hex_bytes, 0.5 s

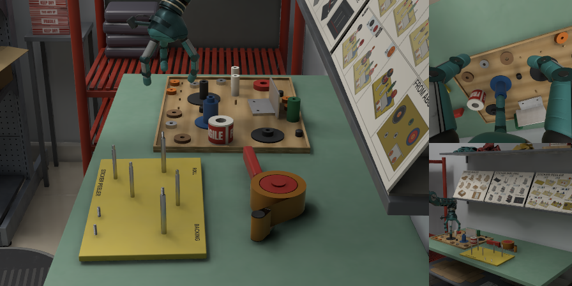R -110 561 1526, -1 100 0, 73 1 69, 103, tips 0 -64 153, 50 29 153, -50 29 153. Base. Camera 688, 0 44 90, 100 -1 0

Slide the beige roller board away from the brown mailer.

9358DC84B7F37F61C88FF80089F80073078A8008D078A800800800800
